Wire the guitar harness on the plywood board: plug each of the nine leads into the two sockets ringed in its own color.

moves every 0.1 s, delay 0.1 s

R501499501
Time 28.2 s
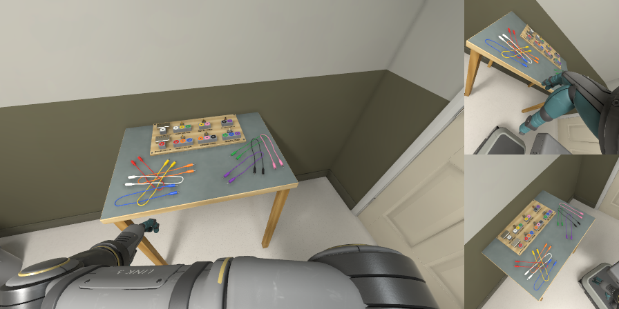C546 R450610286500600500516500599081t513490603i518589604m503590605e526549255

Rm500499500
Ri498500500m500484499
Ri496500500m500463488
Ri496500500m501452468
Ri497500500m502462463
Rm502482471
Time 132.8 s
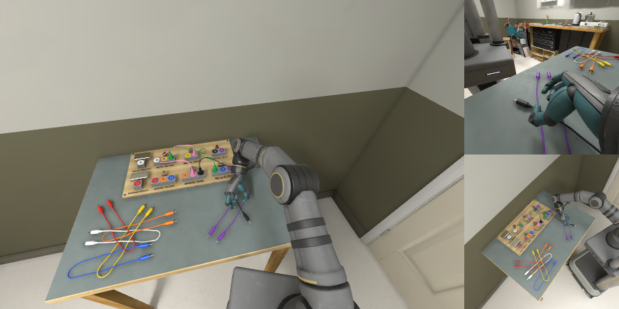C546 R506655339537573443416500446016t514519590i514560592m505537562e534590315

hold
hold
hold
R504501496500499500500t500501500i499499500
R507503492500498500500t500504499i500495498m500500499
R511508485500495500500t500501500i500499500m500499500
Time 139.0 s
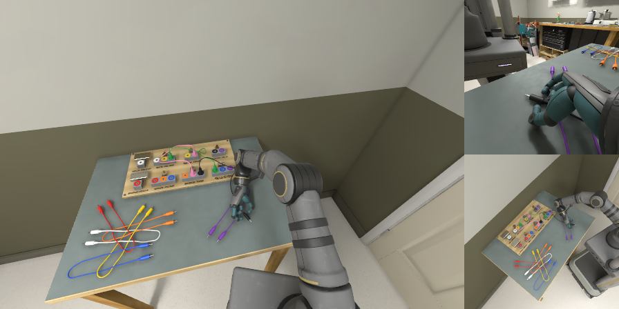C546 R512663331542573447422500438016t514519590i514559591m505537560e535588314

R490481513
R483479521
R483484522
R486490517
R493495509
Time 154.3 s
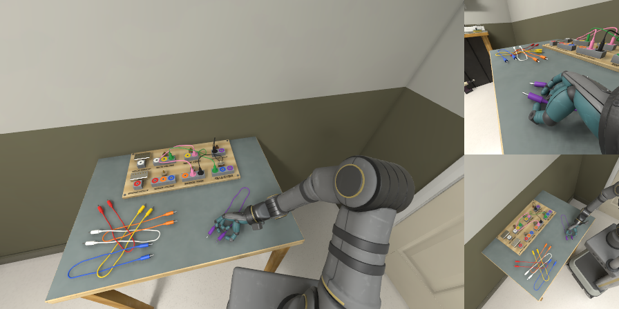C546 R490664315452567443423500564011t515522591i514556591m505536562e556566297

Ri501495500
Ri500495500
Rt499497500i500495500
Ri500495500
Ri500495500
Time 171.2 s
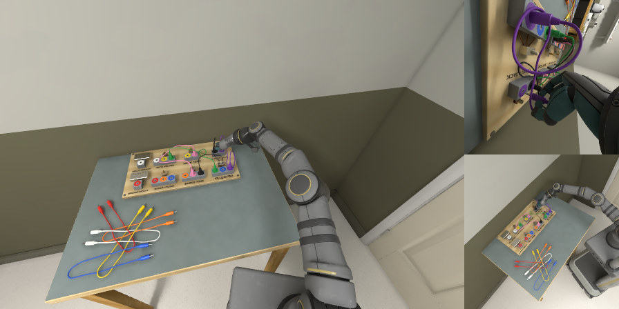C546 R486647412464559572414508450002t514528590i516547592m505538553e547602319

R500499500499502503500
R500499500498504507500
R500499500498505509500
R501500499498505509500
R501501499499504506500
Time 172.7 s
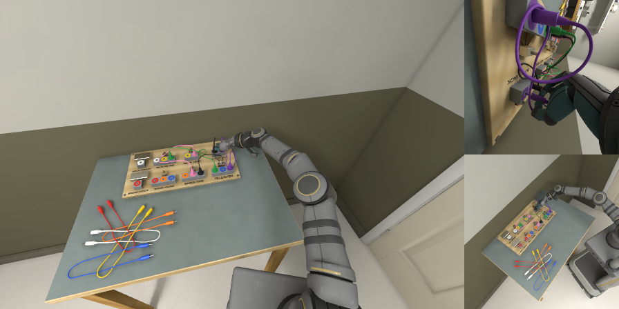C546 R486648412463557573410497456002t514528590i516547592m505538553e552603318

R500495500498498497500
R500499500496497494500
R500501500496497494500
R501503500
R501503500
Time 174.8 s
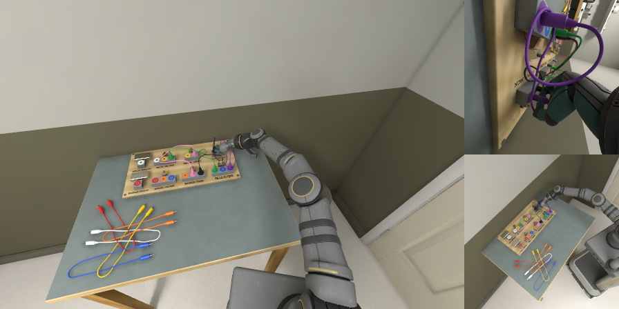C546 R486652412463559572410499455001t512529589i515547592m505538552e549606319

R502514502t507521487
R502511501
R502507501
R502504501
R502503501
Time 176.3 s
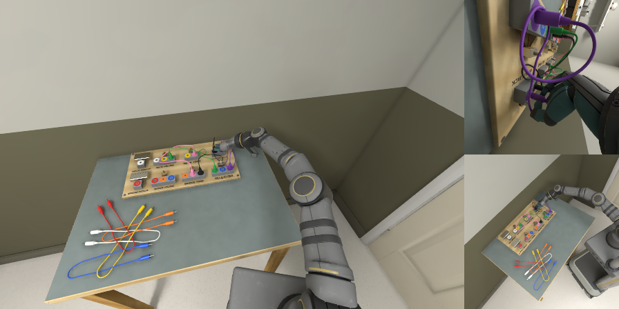C546 R487650412464560571410497457006t515526590i515553591m505536560e550604318

R500491500i500499500
Rt499501500
hold
hold
R501499499t500504499i500495500
R502499498
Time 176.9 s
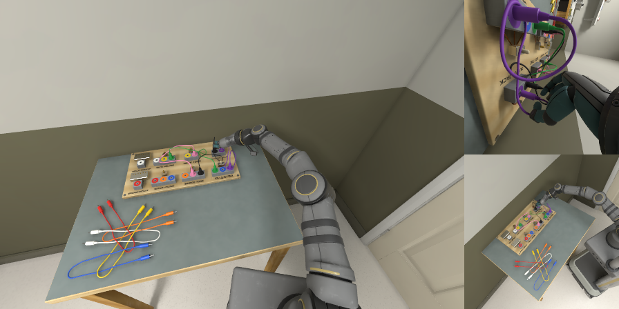C546 R487646412464562570408491461009t515524591i515555591m505537563e550603318

hold
Rt500502500i501495500
R501500500i501495500
Rt500502500i501495500
Rt500503500i500495500
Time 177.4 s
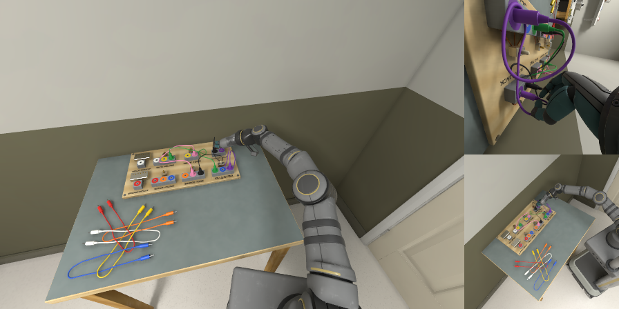C546 R487646412464562570408491461001t515528590i516548592m505537563e551602318

Rt500504500i500495499
Rt500504500i500499500
Rt500501499i500498499m500500499
Rt500504498i501494497m500500498
R500501499t501507496i502491495m500500497
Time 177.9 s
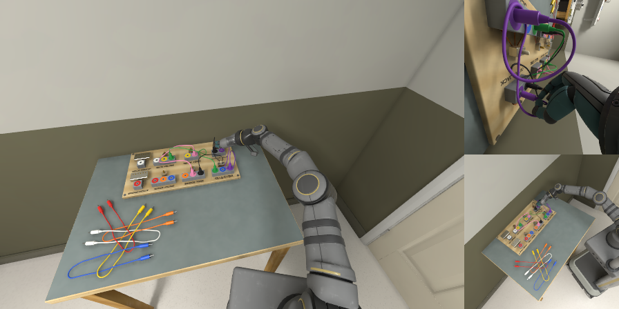C546 R487646412464562570408491461000t515531591i516545592m505537563e551602318

R500505500
R500509500t501508496m500500497
R500514501
R500516501m500500497
R500520501
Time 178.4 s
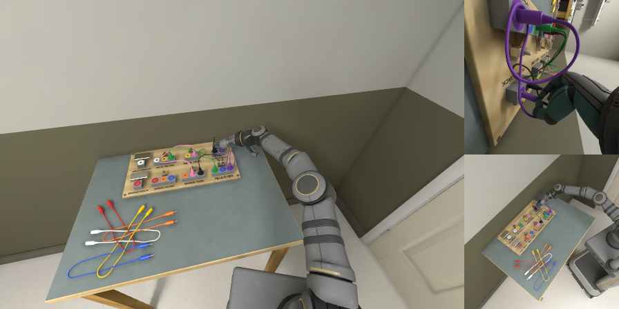C546 R487647412464561570408491461000t513530591i516544592m505537559e551603319

R500524501
R500521503m500500498
R500519503
R500512503
R500505503m500500498
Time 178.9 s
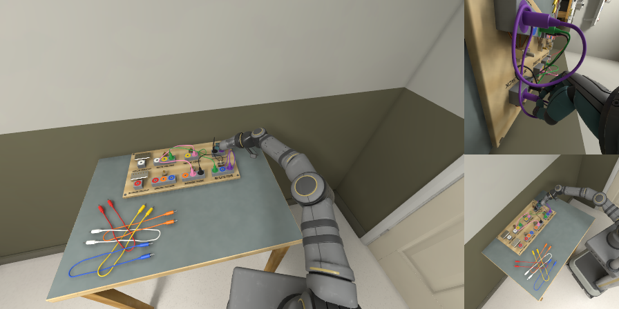C546 R486648413464561571408491461000t513531590i516546591m506537556e550605320

R500503503
hold
Rm500501498
hold
hold
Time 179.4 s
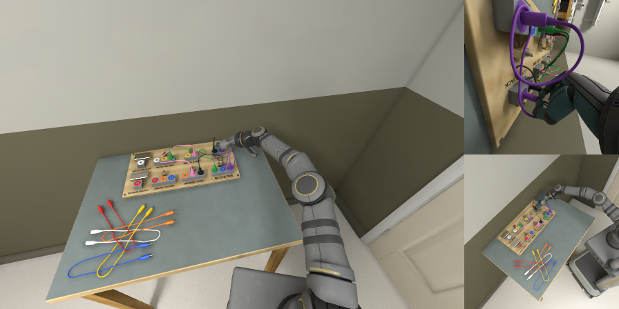C546 R487648412464562570409491461000t514530590i516545591m506538553e551604319

R500502502t502507497i501493497m500500501
R501500502t501500499i500501499m500499504
R503496499t501492501i499511500m500499508
R505491493t500489500i498514500
R510479483t500489501i498514500m500500505
R513467475t500494500i499507500m500500503
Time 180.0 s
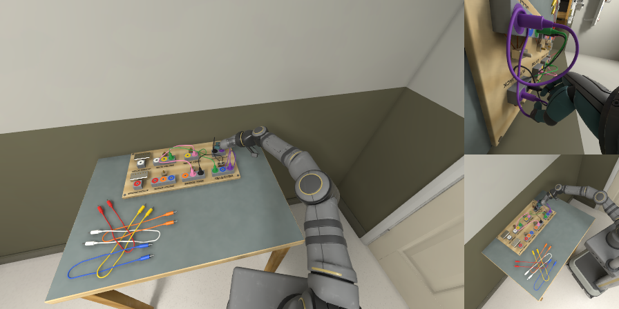C546 R488646410464562570408491461010t514523591i514555591m506537560e552602318

R515456472t500498500
R514451474
R511457480
R507468488
R503482494
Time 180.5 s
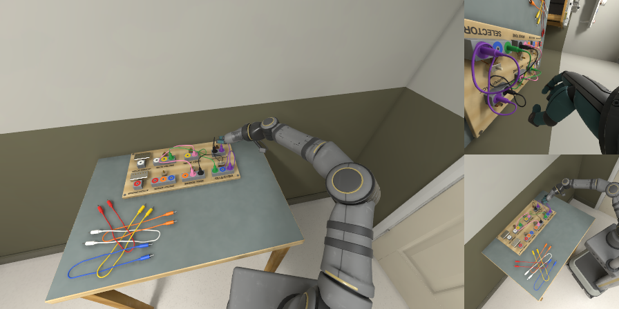C546 R493629401464561570408492461016t514519591i514560591m506537562e564585309

hold
hold
hold
hold
B498505500
B494514500
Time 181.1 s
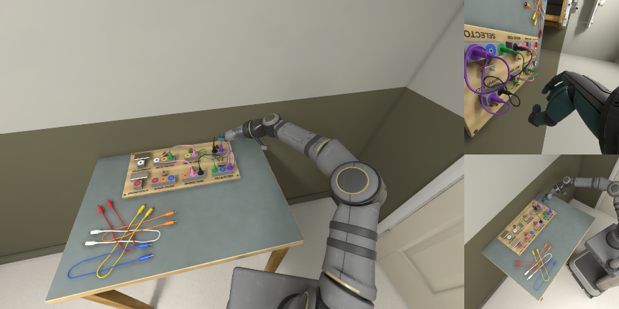C546 R493625399464562570408491461016t514519591i514560591m506537562e564582308

B490525500
B487535500
B484543500
B481550500
B479556501
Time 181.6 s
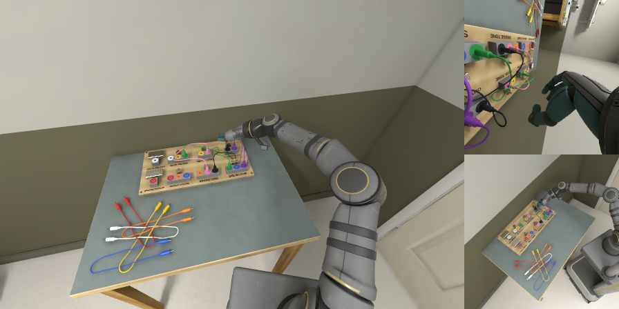C546 R493625399464562570408491461016t514519591i514560591m506537562e567582308

B477560501
B476563500
B476564500
B477563500
B477560501
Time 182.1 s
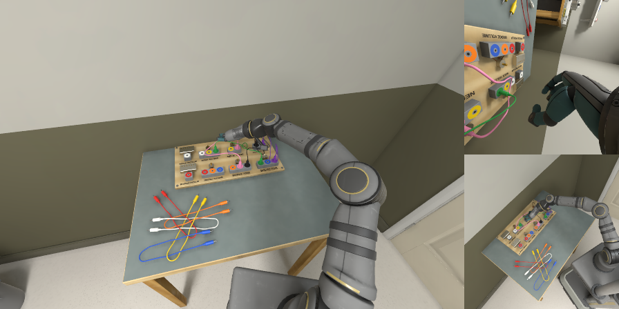C546 R493625399464562570408491461016t514519591i514560591m506537562e568582308

B479555501
B481549500
B484542500
B487534500
B491524500
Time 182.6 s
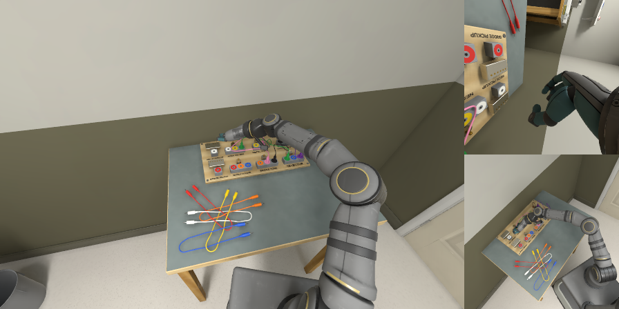C546 R494625399464562570408491461016t514519591i514560591m506537562e565582308

B495514500
hold
hold
hold
hold
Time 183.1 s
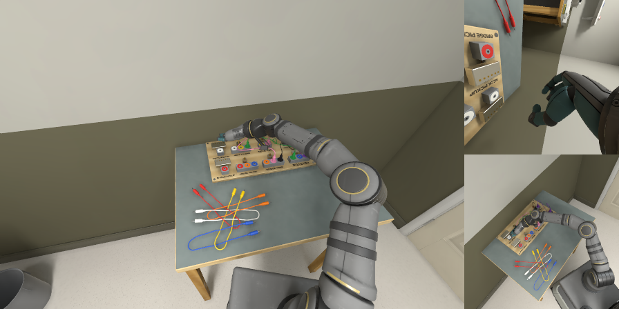C546 R493625399464562570408491461016t514519591i514560591m506537562e564582307

hold
hold
R499498496498502501500
R497496492494505503500
R494493484488510507500
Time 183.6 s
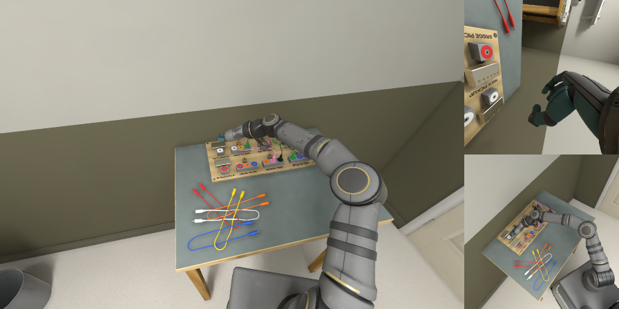C546 R493625398465562570408490462016t514519591i514560591m506537562e564582307

R491492478482515510500
R490493474476520513500
R489494472472523515500
R490496473470525516500
R490498474469526516500
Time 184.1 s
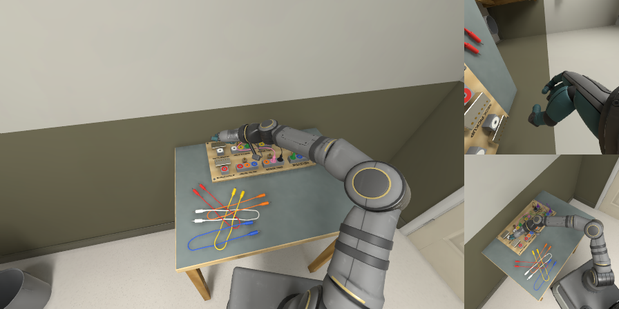C546 R489622388469577556406466495016t514519591i514560591m506537562e566574301

R491500476470527516500
R491502477470527516500
R492504478471528515500
R493505478472528515500
R493506479473530515500
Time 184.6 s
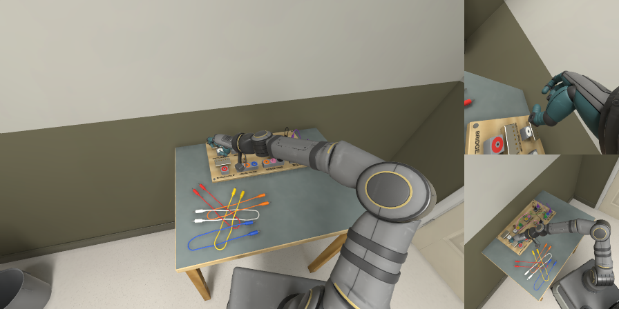C546 R484623377467589531426455550016t514519591i514560591m506537562e564566293

R493508479474531515500
R493510479475532515500
R493512479477532515500e512507502
R494514479479534515500e516514510
R494516479481535515500e511515513
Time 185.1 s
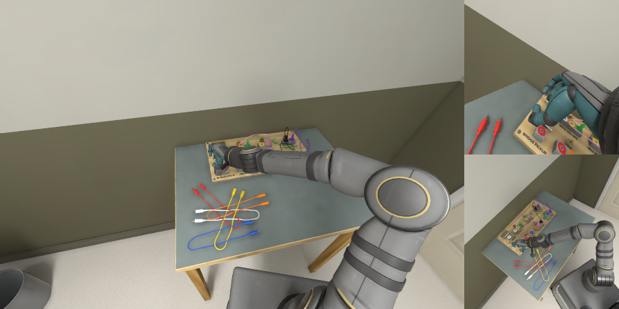C546 R480628367456588515471470591016t514519591i514560591m506537562e564562289

R493518478483537514500e501512515
R492520478486537514500e490510517
R492523479489537513500e481510521
R492526480493538513500e472511524
R492531481496537512500e463515528
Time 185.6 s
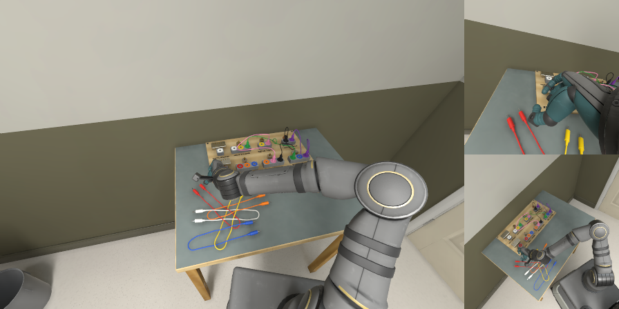C546 R477637358447582523529492595016t514519591i514560591m506537562e564568296

R491534482499535511500e457520529
R492535485501530509500e456524528
R493534489503524507500e460525524
R495527493503515504500e471521517
R497520496
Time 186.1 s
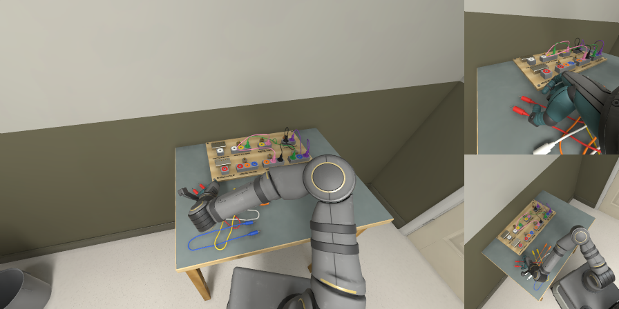C546 R473650352451574545567500574016t514519591i514560591m506537562e547577308

R499511498
hold
hold
hold
R497501503t500503500i500497500
R491504507t500502500i500498500
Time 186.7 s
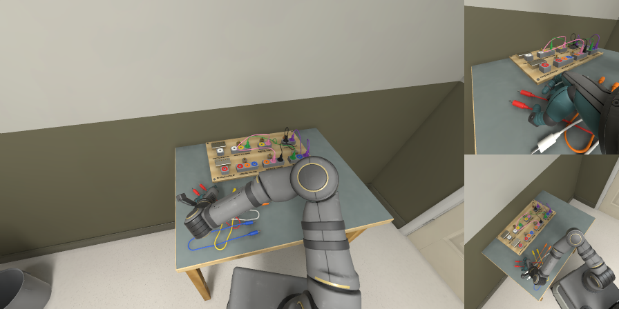C546 R472655351452573549572500570016t514519591i514560591m506537562e543581311

R483509511t500505499i500496499m500500499
R478513514t500499500i500499500m500500501
R479517513t500502499i500497499m500500499
R484517510t500499501i500500501m500500501
R492514505t500501500i500498500
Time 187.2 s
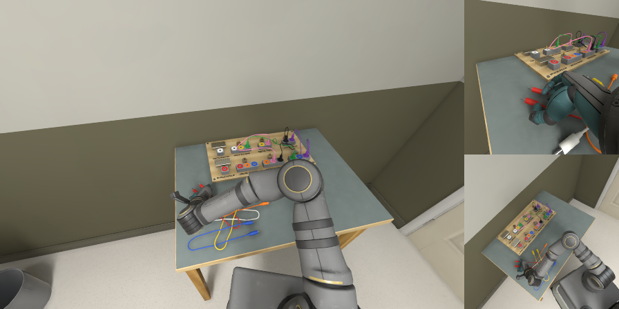C546 R465660356453573549572500570012t514522590i514556591m506537562e536586314

R497510503t500499501i500501501
R502506503
R504502504t500499500
R505501504
Rm499500501
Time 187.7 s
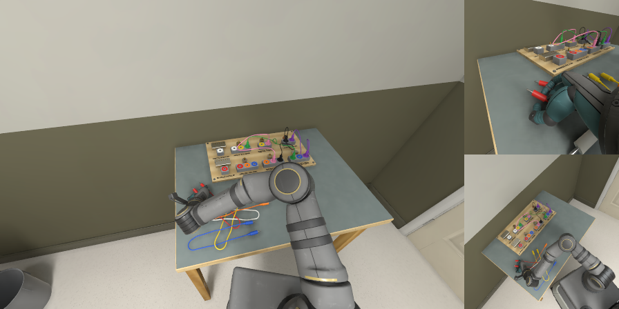C546 R463664357452573549572500570012t514522591i514556592m506537562e534589315

hold
hold
R501501501t500501500
Rt500504500i500497500
Rt500505500i500495500
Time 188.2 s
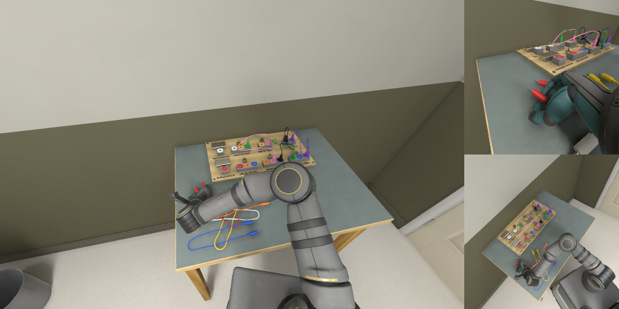C546 R463664358452573549572500570012t515522590i515556592m505537562e534589315

hold
Rt500503500i501495500
Ri501495500
Rt500502500i501495500
Ri500501500
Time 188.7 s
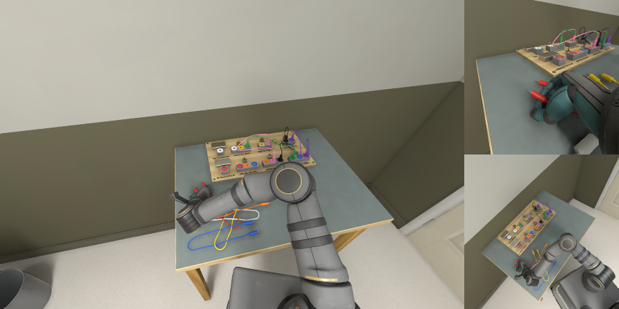C546 R464664358453573549572500570004t515527590i515551592m505536562e534589315

Rt499499500i499500500
Rt500502498i501495497m501500500
Rt500506497i501491496m501500497
Rt501509495i502489494
hold
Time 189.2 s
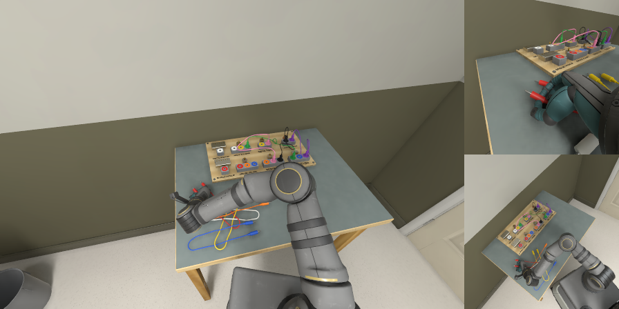C546 R463664358452573549572500570002t515527590i516548591m505536561e534589315

R501499501t501510496i502491496m500500497
R501496500t500507498i501494498
R501493500m500500497
R501488500t501504499i499496498m500500497
R501485500
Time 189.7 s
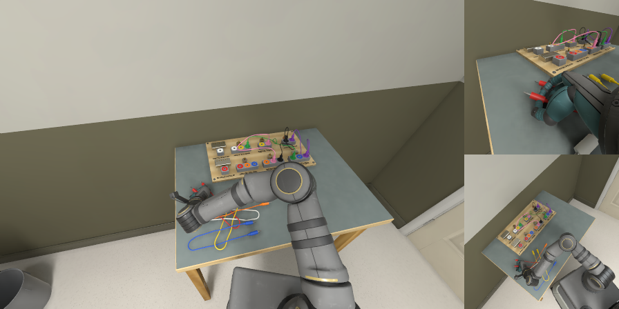C546 R464664358453573549572500570001t515528590i517547591m506537557e534589314

R501480500m500500498e506492497
R501479500m500501498
R501485500
hold
hold
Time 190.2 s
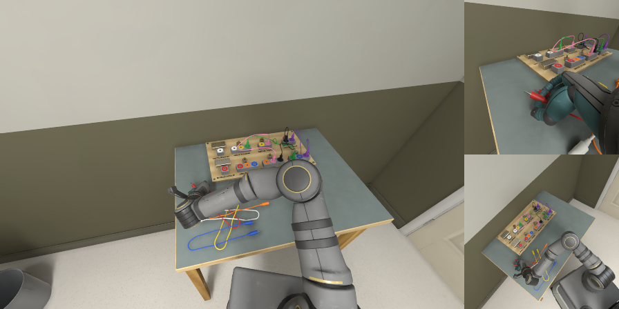C546 R464656358452573549572500570002t515528590i516547592m506537553e537585313

hold
hold
hold
R504492503500499497500
R509483506499498492500
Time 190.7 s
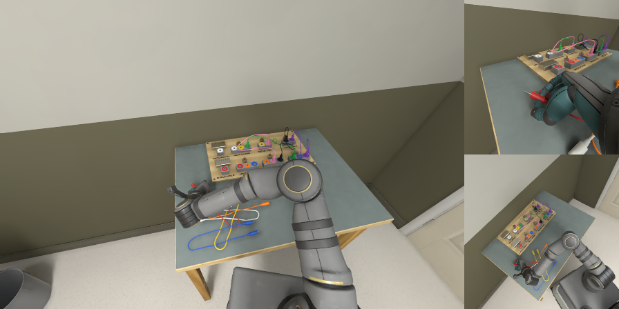C546 R464656358452573549572500570002t515528590i516547592m506538553e537585313

R516471511499495484500
R522463515499492477500
R526461517498490471500
R528463518497490467500e508478485
R528469519496489465500t501506497i501495497
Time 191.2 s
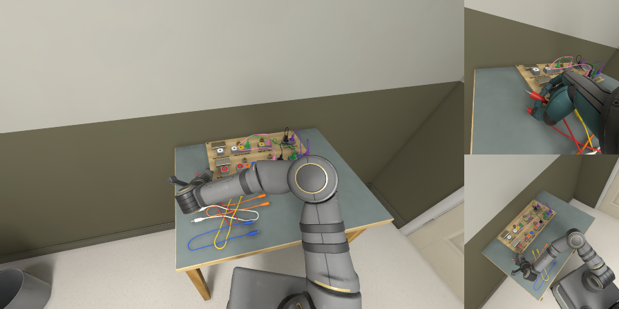C546 R471644363469584544563484576002t515528590i516547592m506538553e540576308

R527474519495489464500t501507497i501494497
R528479520494488464500t501508496i501493496
R529484520492489463500t501509496i501492496
R530489521491489462500t501510495i502491495
R530494521490489461500e494504503
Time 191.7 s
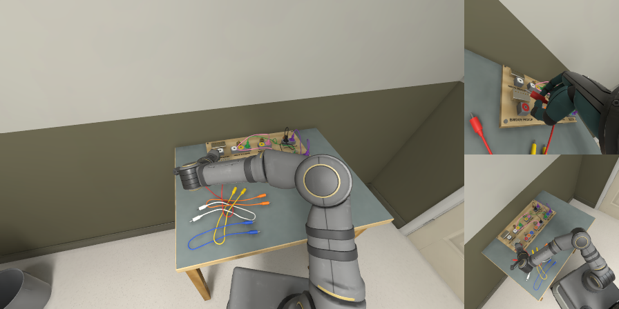C546 R484633371511593535534464587002t515528590i515547591m506538553e541570304

R530498521489489462500t501511495i501490494e494507506
R530502521487490462500i498490494e494510507
R530506521486490462500
R530510520485491463500
R528515519485492465500
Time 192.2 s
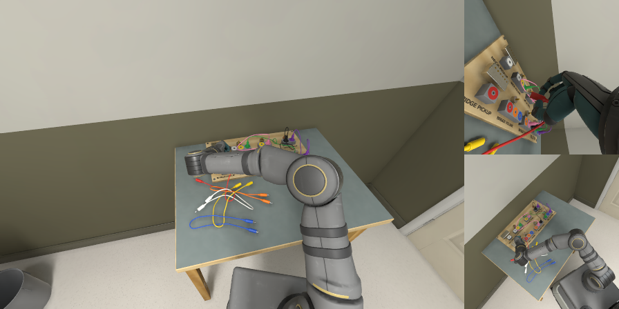C546 R499632380558578524499471596001t515529590i516547591m506538553e538573306

R525520517485493469500t502509497i502491496
R520526513488494476500t501505498i501494498m500500499
R514527508491496483500t500504499
R508523504t500505498
R504517502498499496500
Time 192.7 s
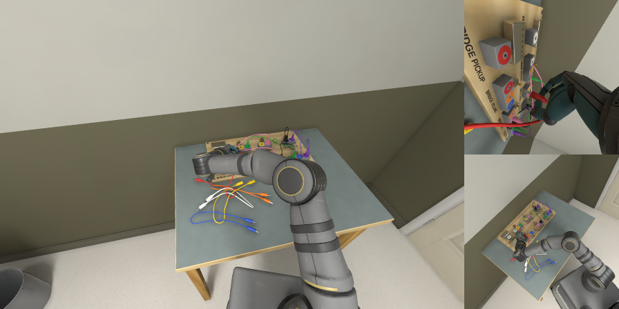C546 R509639386583553518482495598002t516528590i516547592m506538553e533580310

R502509501
R501504500
hold
hold
hold
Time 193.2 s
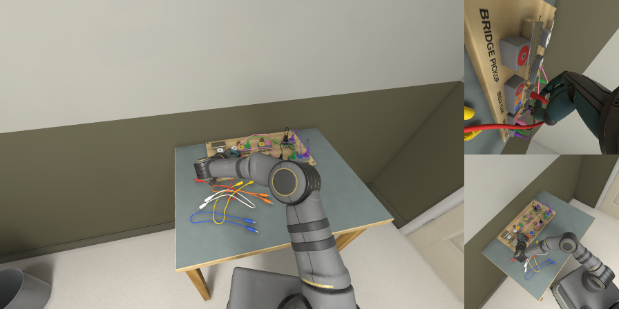C546 R511645387586548518481499598002t515528590i515547592m506538552e533583312

hold
hold
R501502500499499498500
R501504499498499495500
R501505499
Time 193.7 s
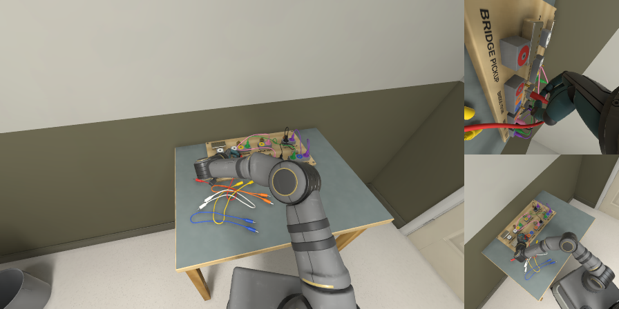C546 R511645387586548518481499598002t515528590i515547592m506538552e532583312

R501504500
R501503500
R501503500
R501503500500499500500
hold
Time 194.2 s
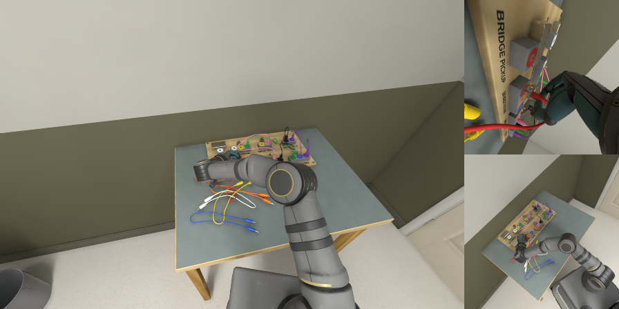C546 R511647386588545517480501598002t515528590i515547592m506538552e531585312

R501501500
hold
hold
hold
R501501500499500502500t500507497i501492496m500500501
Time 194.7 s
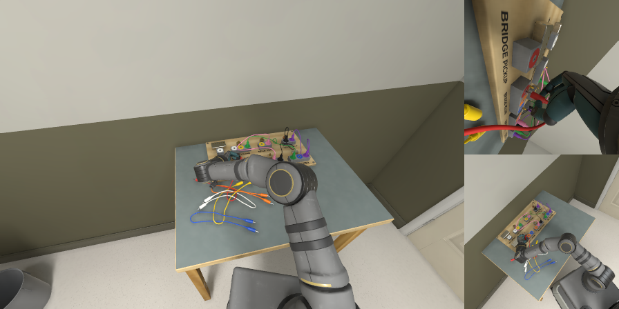C546 R511648387588545518479501598002t515528590i515547592m506538552e531585312

R502502500498500503500t501510496i502489494
R502504500t501511495i502488493
R502507499t502514493i503486491
R502510499t502515492i502484489
R501512498t503517490i502483487
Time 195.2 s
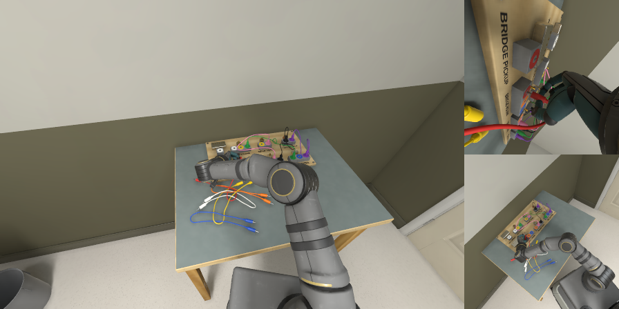C546 R511649387586547518479502598001t514529590i517547592m506538553e532585312

R502511498t504519489i504481486
R501512498t505520488i505480484
R501511498t505520488i505479483
hold
R499504499t505519489
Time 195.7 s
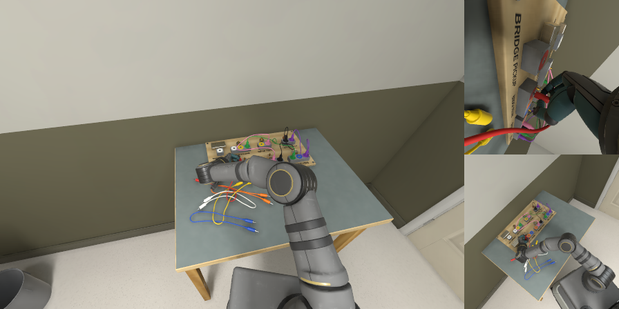C546 R511652387586547518479502598000t513531588i516546592m506538552e531586313

R499501499498499500500
hold
R498501498
R498501498
hold
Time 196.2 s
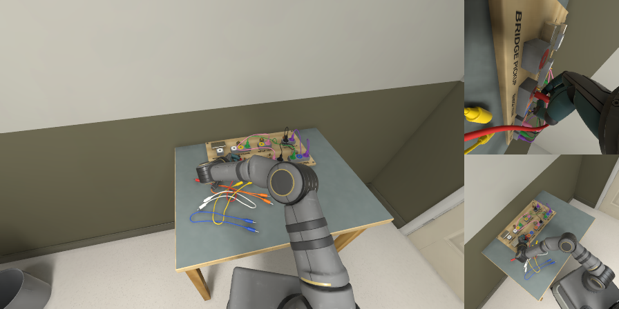C546 R512651386586547517479503598000t513532588i516546592m506538552e532585313

hold
R497500499t502510495i502488493
Rt499500500i500499500m500500501e502503502
R497498499501500502500t500499500i500501500
R498496499501501503500t500498500
R499490499503502507500t501498499i500501498
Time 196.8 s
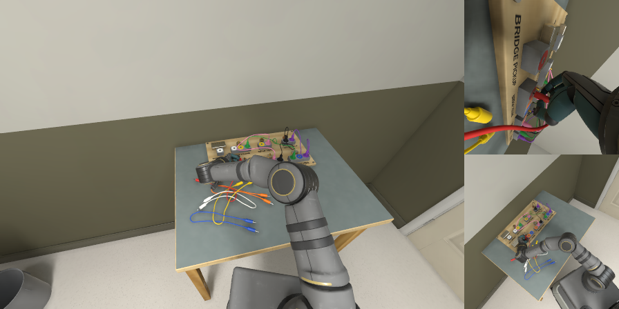C546 R511651386586548517479503598000t512531589i516547594m506538553e533586313

R499485499504503511500t501498499i500501498
R500483499505504513500t500494501i499506498m500499503
R500486499505504513500t501493502i499506498m500500505
R501491500504503509500t501496502m500500505
Rt502500501i500501500m499500505
